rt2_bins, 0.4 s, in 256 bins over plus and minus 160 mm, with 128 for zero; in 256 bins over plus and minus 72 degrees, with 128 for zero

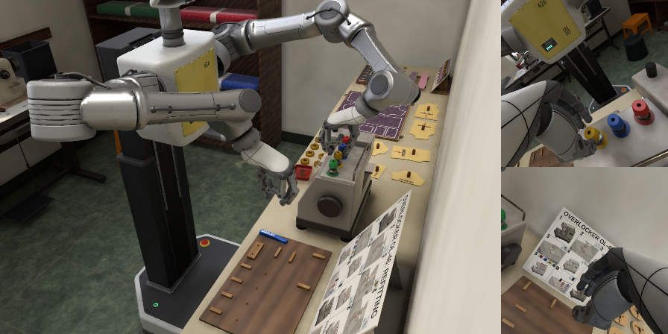R 496 -276 291, 0 0 -100, 100 1 0, 24, tips 15 31 134, 25 71 135, 7 71 135, -11 43 71. L 568 4 279, 0 1 -100, 100 8 0, 26, tips 15 -30 134, 26 -72 135, 7 -72 135, -11 -43 71. Base. Camera 804 -996 894, -38 74 -55, 90 44 -4

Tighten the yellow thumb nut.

0 128 128 128 128 128 128 196 128 128 128 128 128 128 128 128 128 128 128 128 128 128 127 128 128 211 192 128 128 128 128 128 128 128 128 128 128 128 128 128 128 128
